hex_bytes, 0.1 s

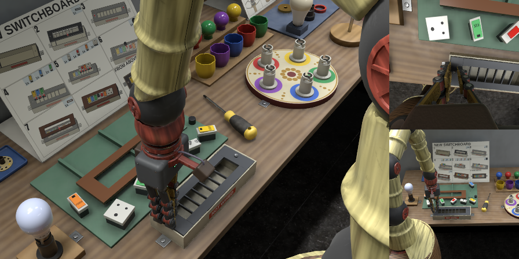R -59 693 512, 0 100 0, 50 0 87, 14. Camera 1533, -1 68 73, 100 1 0

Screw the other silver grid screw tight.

7FE7EC7FF7FF80052EE41
